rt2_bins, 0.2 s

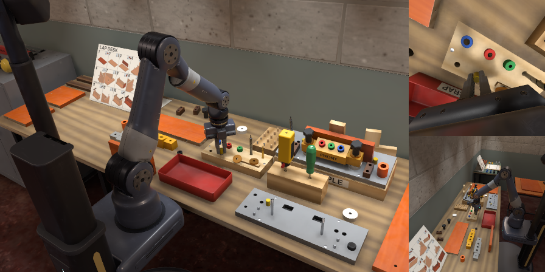R 468 -45 55, 0 0 -100, 72 -70 0, 13. Base. Camera -488 -740 899, 65 53 -55, 58 -81 -9

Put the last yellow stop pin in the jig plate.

0 128 128 141 128 128 128 237 128 128 128
